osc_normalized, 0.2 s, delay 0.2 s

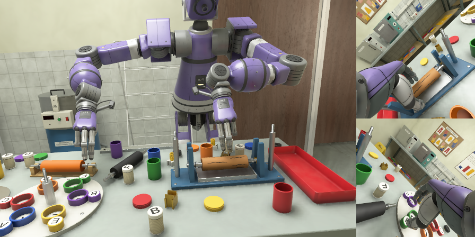R 505 -418 899, 27 -6 -96, 94 22 25, 54, tips 15 12 124, 23 81 125, 6 81 125, -10 41 66. L 499 4 906, 1 12 -99, -100 10 0, 54, tips 15 -12 125, 23 -81 126, 6 -81 126, -10 -40 66. Base. Camera 1190 -166 1190, -96 4 -28, 6 100 -5

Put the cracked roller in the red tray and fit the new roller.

[-0.092, -0.162, -0.014, 0.037, -0.038, -0.138, -0.12, 0.000, 0.000, 0.000, 0.000, 0.000, 0.000, 0.000, 0.000, 0.000, 0.000, 0.000, 0.000, 0.056, -0.015, -0.002, -0.054, 0.002, 0.048, -0.11, 0.000, 0.000, 0.000, 0.000, 0.000, 0.000, 0.000, 0.000, 0.000, 0.000, 0.000, 0.000, 0.000, 0.000, 0.000]
